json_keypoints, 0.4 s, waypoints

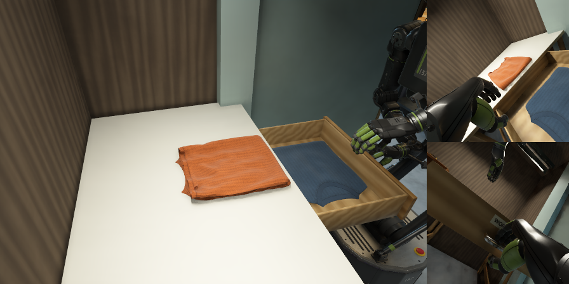R 240 7 19, 79 0 -61, 61 0 79, 38, tips 15 20 124, 21 73 125, 4 73 125, -12 74 121, -27 76 109. L 459 163 270, 29 -11 -95, -89 32 -31, 42, tips 15 -18 124, 21 -75 125, 4 -76 125, -13 -76 122, -28 -78 110. Base. Camera 1063 719 800, -19 -78 -59, -97 24 -1
{"right": {"points": [145.2, 6.4, 92.5, 222.2, 7.1, -4.0, 257.9, 6.9, 42.0], "thumb": [15.3, 19.8, 124.3], "index": [20.6, 72.7, 125.1], "middle": [4.1, 73.4, 125.0], "ring": [-12.0, 74.0, 121.1], "little": [-27.3, 76.1, 109.0]}, "left": {"points": [424.8, 176.2, 383.7, 431.6, 172.9, 260.0, 487.2, 152.8, 279.2], "thumb": [15.3, -18.0, 124.1], "index": [20.6, -74.9, 125.0], "middle": [3.7, -75.5, 125.3], "ring": [-12.6, -76.0, 122.1], "little": [-27.7, -77.8, 109.6]}, "base": [0.0, 0.0, 0.000]}

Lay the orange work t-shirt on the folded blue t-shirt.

{"right": {"points": [112.3, 6.2, 117.3, 191.1, 7.2, 22.2, 225.8, 6.9, 68.8], "thumb": [15.3, 19.5, 124.3], "index": [20.6, 72.3, 124.8], "middle": [4.1, 74.0, 125.0], "ring": [-11.9, 74.1, 121.1], "little": [-27.6, 75.8, 108.8]}, "left": {"points": [424.8, 176.0, 383.8, 431.3, 173.0, 260.0, 487.3, 152.7, 279.3], "thumb": [15.2, -18.1, 124.1], "middle": [3.7, -75.4, 125.3], "ring": [-13.1, -76.6, 122.1], "little": [-27.8, -77.9, 109.6]}}
